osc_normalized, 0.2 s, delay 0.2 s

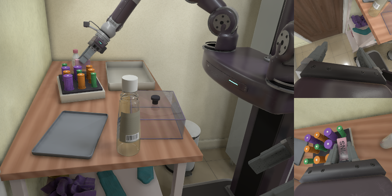R 591 -430 114, 69 20 -70, 13 -98 -15, 29. L 293 401 131, 63 -27 -73, -50 -86 -11, 94. Camera 591 657 440, -25 -87 -43, -97 25 5

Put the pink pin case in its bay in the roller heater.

[0.000, 0.004, -0.001, 0.000, 0.000, 0.000, 0.51, 0.000, 0.000, 0.000, 0.000, 0.000, 0.000, -1.00]
